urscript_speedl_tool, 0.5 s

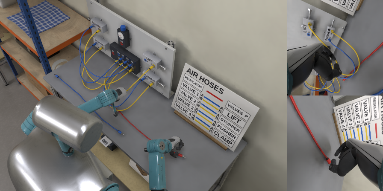R 182 1304 701, 44 88 -18, 49 -7 87, 6, tips 17 32 107, 18 62 108, 7 43 75. L -147 1196 972, -29 88 37, -70 7 -71, 6, tips 18 -32 106, 18 -62 108, 6 -44 74. Base. Camera 1337, 0 77 64, 100 0 0

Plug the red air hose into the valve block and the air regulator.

speedl(in_tool([0.026, -0.001, 0.048, -0.02, 0.01, -0.01]), a=5) # right
rq_move(239) # right
set_thumb([0.000, 0.000, 0.000]) # right
set_index([0.000, 0.000, 0.000]) # right
set_middle([0.000, 0.000, 0.000]) # right
speedl(in_tool([0.000, 0.000, 0.000, 0.00, 0.00, 0.00]), a=5) # left
rq_move(238) # left
set_thumb([0.000, 0.000, 0.000]) # left
set_index([0.000, 0.000, 0.000]) # left
set_middle([0.000, 0.000, 0.000]) # left
set_base([0.000, 0.000, 0.000])
